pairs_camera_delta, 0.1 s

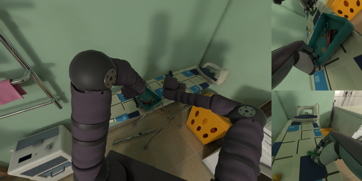R 329 -21 900, 3 16 99, 100 4 -4, 1, tips 16 30 139, 15 55 140, 7 36 69, -9 34 61, -22 34 55. L -8 47 841, -29 36 89, -78 45 -44, 0, tips 15 -33 140, 20 -48 140, 4 -47 140, -13 -47 137, -27 -45 121. Camera 1448, 0 -70 -72

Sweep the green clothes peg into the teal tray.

R: position x=+0 y=-21 z=-22 grip=-1 thumb thumb_x=+0 thumb_y=+5 thumb_z=-1 index index_x=+1 index_y=-5 index_z=-2 middle middle_x=+0 middle_y=+0 middle_z=+2 ring ring_x=+0 ring_y=-1 ring_z=+2 little little_x=+0 little_y=-1 little_z=+0 | L: position x=+0 y=+0 z=+0 rotation rx=+0.1 ry=+0.0 rz=-0.1 grip=+1 thumb thumb_x=-1 thumb_y=-7 thumb_z=-2 index index_x=+0 index_y=+2 index_z=-1 middle middle_x=+0 middle_y=+5 middle_z=-3 ring ring_x=+1 ring_y=+3 ring_z=-1 little little_x=+0 little_y=-1 little_z=+0
